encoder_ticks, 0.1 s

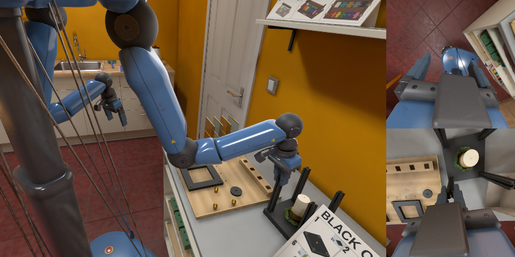R joints 51 14 102 5 -105 -21, 390 -569 182, 18 -10 -98, -47 -88 0, 18. L joints 6 -27 138 0 -99 0, 302 239 157, 21 2 -98, 10 -99 0, 94. Torso joints 831. Base. Camera -258 -640 671, 72 51 -48, 60 -79 6
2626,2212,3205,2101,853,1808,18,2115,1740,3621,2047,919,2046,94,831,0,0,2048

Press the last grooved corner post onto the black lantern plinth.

2626,2210,3187,2101,872,1806,0,2107,1743,3620,2044,916,2053,94,831,0,0,2048
